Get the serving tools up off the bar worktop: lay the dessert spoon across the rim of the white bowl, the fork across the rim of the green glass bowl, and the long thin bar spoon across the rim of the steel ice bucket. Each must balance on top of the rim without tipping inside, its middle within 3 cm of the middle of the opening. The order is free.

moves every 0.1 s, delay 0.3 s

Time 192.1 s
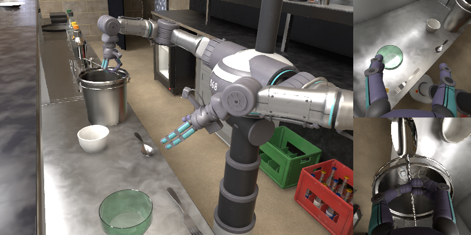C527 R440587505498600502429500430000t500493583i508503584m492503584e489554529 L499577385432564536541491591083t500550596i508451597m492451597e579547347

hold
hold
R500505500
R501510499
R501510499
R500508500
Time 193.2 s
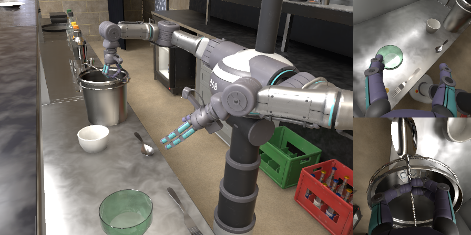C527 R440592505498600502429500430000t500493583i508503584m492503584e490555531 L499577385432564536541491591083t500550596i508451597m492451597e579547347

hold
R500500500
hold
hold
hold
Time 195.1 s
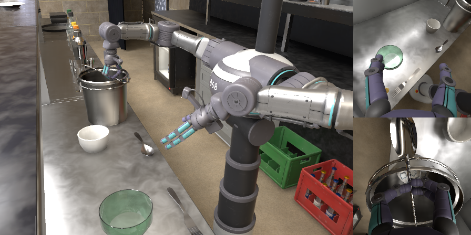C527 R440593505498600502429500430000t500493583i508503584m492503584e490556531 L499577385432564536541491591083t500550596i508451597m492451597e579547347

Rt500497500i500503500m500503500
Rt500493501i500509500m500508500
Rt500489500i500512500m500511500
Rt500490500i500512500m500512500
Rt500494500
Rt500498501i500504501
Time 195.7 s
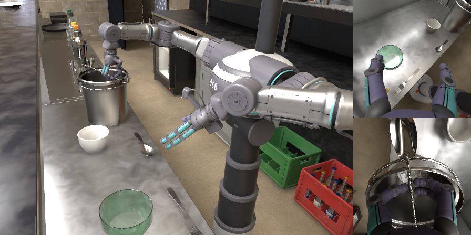C527 R440593505498600503429500430011t500487584i508509584m492509584e490556531 L499577385432564536541491591083t500550596i508451597m492451597e579547347

Ri500502501
hold
R500499500
R501495500
R502490500
R503487500
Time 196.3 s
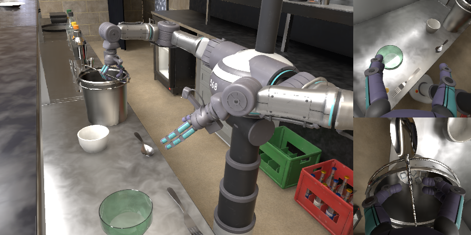C527 R440593505498600502429500430029t500480584i508519585m492519584e490556531 L499577385432564536541491591083t500550596i508451597m492451597e579547347

R505485499
R510482499
R513480499
R513482498
R511485498
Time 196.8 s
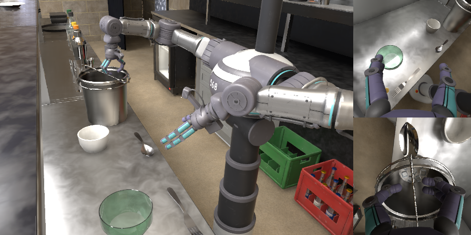C527 R442586505498600503429500430029t500480584i508519585m492519584e490554531 L499577385432564536541491591083t500550596i508451597m492451597e579547347

R508490499
R504495500
hold
hold
hold
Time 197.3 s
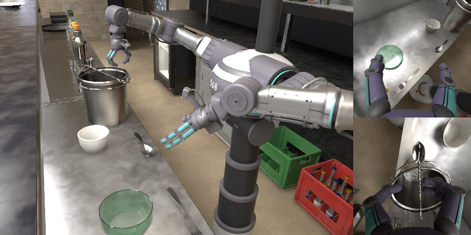C527 R448579504498600503429500430029t500480584i508519585m492519584e493553533 L499577385432564536541491591083t500550596i508451597m492451597e579547347

Rt500498503i500503503m500503504
Rt500490509i500512509m500512510
Rt500481512i500522512m500522512
Rt500474508i500523508m500523508
Ri500518503m500518503
Ri500510500
Rt500496499
Rm500501500
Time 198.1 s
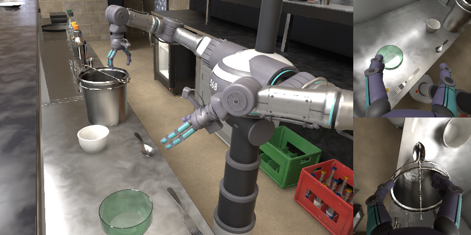C527 R448578504498600503429500430067t500461596i508540597m492540597e493553533 L499577385432564536541491591083t500550596i508451597m492451597e579547347

Rt500499500
R500500498500499500500
R500500492501494500500
R499501484503486499500
R499503475505477498500
R500505468507470496500
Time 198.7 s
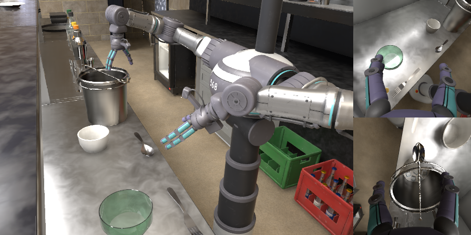C527 R448579504498600503430500429083t500450596i508550597m492549597e493553533 L499577385432564536541491591083t500550596i508451597m492451597e579547347

R502506462508464495500e484485475
R505509457509459493500e483483469
R509512455511454491500e483483463
R513516455512451489500e485483458
R516519457513450487500e488484454
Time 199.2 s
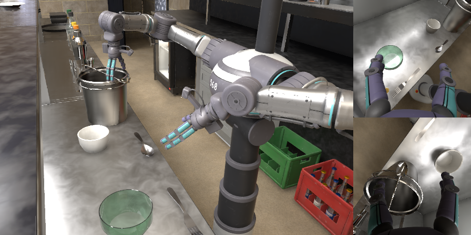C527 R448581487500599514476514404083t500450596i508550597m492549597e486548524 L499577385432564536541491591083t500550596i508451597m492451597e579547347

R520521460514449485500e491486451
R523522465515450483500e495489449
R524523472517452481500e500491449
R524523478517455481500e504493450
R523521484517459481500e508495453
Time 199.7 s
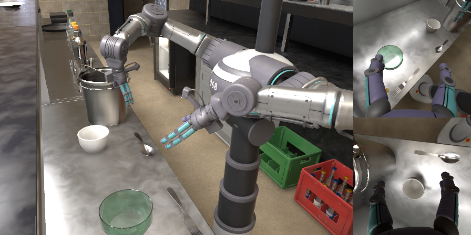C527 R456591464499592539567529432083t500450596i508550597m492549597e479539500 L499577385432564536541491591083t500550596i508451597m492451597e579547347

R520519489517463482500e510498456
R517516493516468483500e512500461
R515514496515473485500e513501466
R512511498513479487500e512502472
R509508499510484490500e510502479
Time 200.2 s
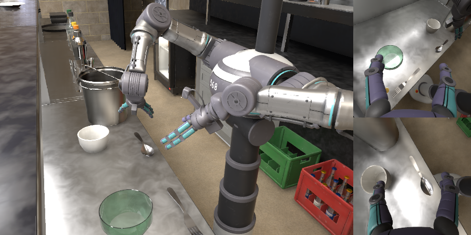C527 R468602455489577563599507508083t500450596i508550597m492549597e481536474 L499577385432564536541491591083t500550596i508451597m492451597e579547347

R506505500507489493500e507502486
R503503500504493496500e504501492
R501501500
hold
hold
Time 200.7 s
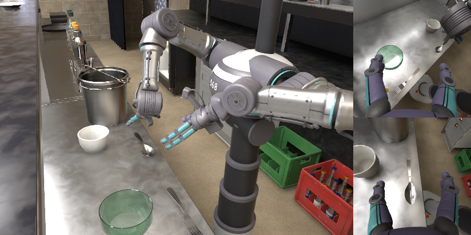C527 R473607454481566573591484539083t500450596i508550597m492549597e487536460 L499577385432564536541491591083t500550596i508451597m492451597e579547347

R500510503t500503500i500497500m500497500
R499521507t500507500i500493500m500493500
R498526509t500510500i500490500m500491500
R498526509t500511500i500490500m500490500
R498521507t500510500i500489500m500490500
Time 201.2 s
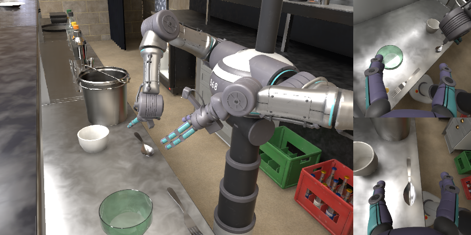C527 R473610455480566573590483540083t500452596i508548597m492547597e487538459 L499577385432564536541491591083t500550596i508451597m492451597e579547347

R499515504t500507500i500489500m500489500
R499508503t500505500i500489500m500489500
R500504501t500505500i500489500m500489500
R500501500t500506500i500489500m500489500
Rt500507500i500489500m500489500
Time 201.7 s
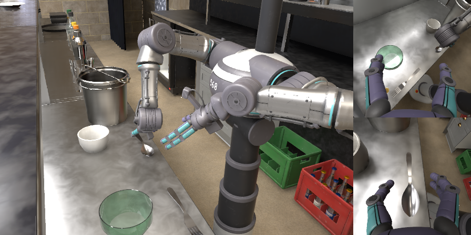C527 R472622459481566573590483540055t500466597i508531597m492532597e484546457 L499577385432564536541491591083t500550596i508451597m492451597e579547347

Rt500508500i500495500m500495500
Rt500508499i500496499m500495499
Rt500505499
Rt500505500i500498500m500498500
Rt500503500i500500501
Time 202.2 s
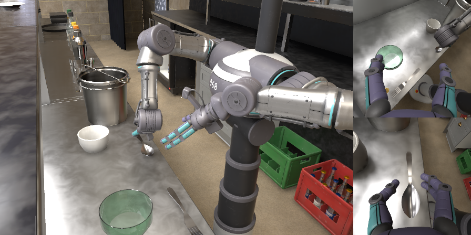C527 R472622459480566572590483540032t500475597i508518597m492519597e484546457 L499577385432564536541491591083t500550596i508451597m492451597e579547347

Rt500505499i500496499m500496499
R499506503500501499500t500501500i500499500m500499500
R498515508t500502500
R497520511i500501500m500502500
R497520510i500501500m500501500
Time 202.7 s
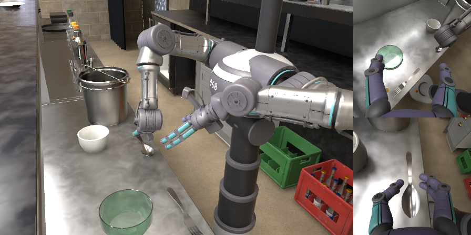C527 R472623459481566573590483540022t500482596i508515597m492515596e484546457 L499577385432564536541491591083t500550596i508451597m492451597e579547347

R498518507
R499514504
R499512502
R500511502
R500507501
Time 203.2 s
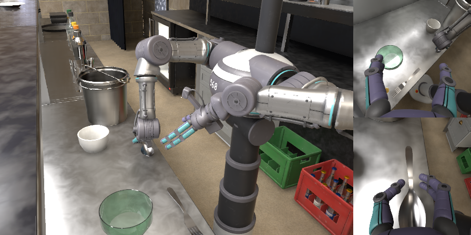C527 R471633464482566573590482539022t500483596i508516597m492516597e482553457 L499577385432564536541491591083t500550596i508451597m492451597e579547347

hold
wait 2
R501500500t500502501i500496500m500497500
R501498500t500503501i500495500m500495500
Rt500504500i500495500
Rt500505500i500495500m500495500
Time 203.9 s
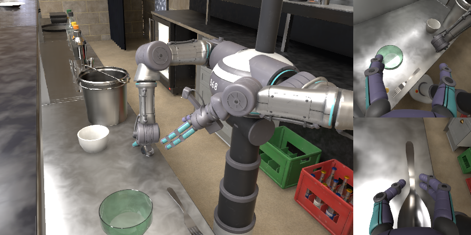C527 R470636464481566573590483539021t500484595i508516597m492516597e482557456 L499577385432564536541491591083t500550596i508451597m492451597e579547347

R500499501501500500500t500505500i500495500m500495500
Rt500505500i500495500m500495500
Rt500505500i500495500m500495500
Rt500501500i500495500m500500499
Ri500494500
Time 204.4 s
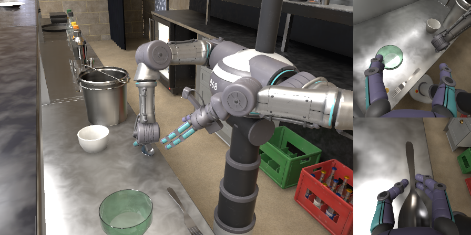C527 R471635464482566573590482539009t500489596i508510597m492510597e482557456 L499577385432564536541491591083t500550596i508451597m492451597e579547347

Rt500505498i500497499m500496499
R500500500t500510496i500495497m500492498
Rt500511495i500494496
Ri500493496
Rt500507497i500493497
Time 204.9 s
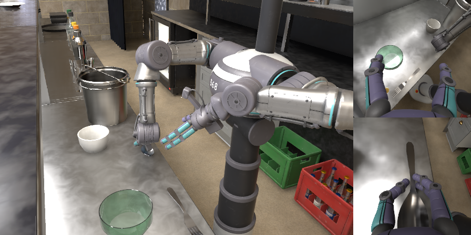C527 R471635464482566573590482539006t500490597i508506598m492509596e482557456 L499577385432564536541491591083t500550596i508451597m492451597e579547347

R500499500i500492497
R499494500t500505498
R498488500500499500500
R492485500500496500500e498488507
R484483499501492501500
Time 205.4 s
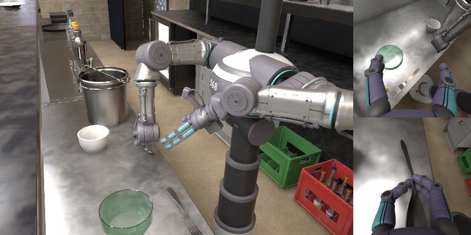C527 R470635464482566573590482539000t500495595i508506596m492505596e482557456 L499577385432564536541491591083t500550596i508451597m492451597e579547347

R475478499501488501500
R468474499502485501500
R463473499502483502500
R460473498502482502500
R460478498502482502500
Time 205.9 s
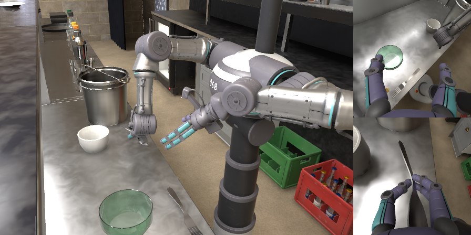C527 R463627464473565571585482549000t500495595i508505597m492504596e482550459 L499577385432564536541491591083t500550596i508451597m492451597e579547347

R461485499502482503500
R463494499502483503500
R466501499502484502500e493508507
R474506499501488501500
R483508499500492501500
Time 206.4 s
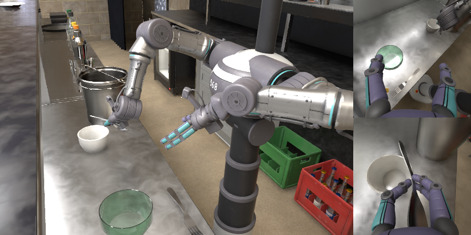C527 R442614463448561560566483573000t500495595i508505597m492504596e482542463 L499577385432564536541491591083t500550596i508451597m492451597e579547347

R491506499500496501500
R497503500
R499501500500499500500
R500500500
hold
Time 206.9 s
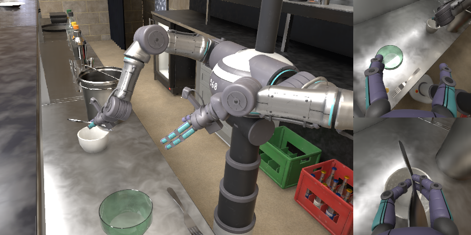C527 R429617462436558550551483584000t500495595i508505597m492504596e480547464 L499577385432564536541491591083t500550596i508451597m492451597e579547347

hold
R500505501
R500510501500501500500
R500509501
R501507501
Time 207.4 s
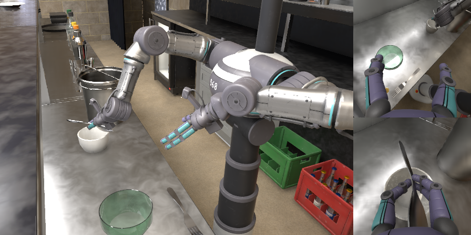C527 R429617462436558550550483585000t500495595i508505597m492504596e479547464 L499577385432564536541491591083t500550596i508451597m492451597e579547347

R500506500
R500505500
R500503500
hold
Rt500506497i500492496m500498499
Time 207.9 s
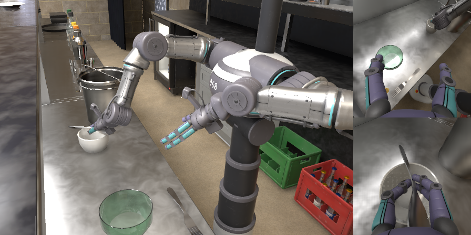C527 R429622462436558550551483584000t500495595i508505597m492504596e479551463 L499577385432564536541491591083t500550596i508451597m492451597e579547347

Rt500508497i500491496m500497499
Rt500506498i500493497m500498499
Rt500502499i500498499m500499500
Rt500499500i500501500m500501500
Rm500502500
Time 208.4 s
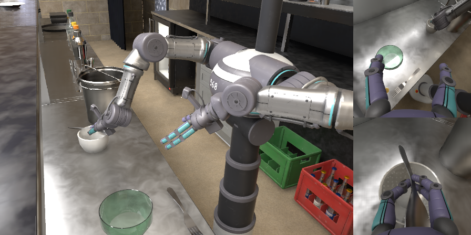C527 R429622462436558550551483584000t500495596i508504596m492502595e479552463 L499577385432564536541491591083t500550596i508451597m492451597e579547347

Rt500499500i500501500
Rt500499499i500501500m500502500
Rt500497499i500503500m500504500
Rt500492500i500508500m500508501
Rt500488500i500511500m500512501
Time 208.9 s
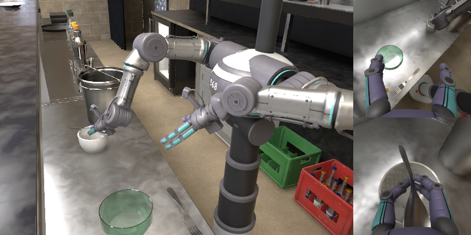C527 R429623462436558550551482584001t500493596i508506596m492504595e479552463 L499577385432564536541491591083t500550596i508451597m492451597e579547347

Rt500488500i500512500m500513501
Rt500492500i500509500m500511501
hold
hold
hold
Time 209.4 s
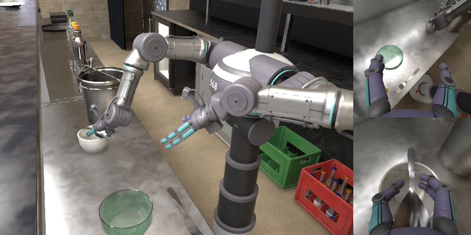C527 R429623462436558550551482584025t500480596i508518597m492516596e479552463 L499577385432564536541491591083t500550596i508451597m492451597e579547347

R500499500
R501493500
R502487500500500501500
R505483501
R509481503
R517478505
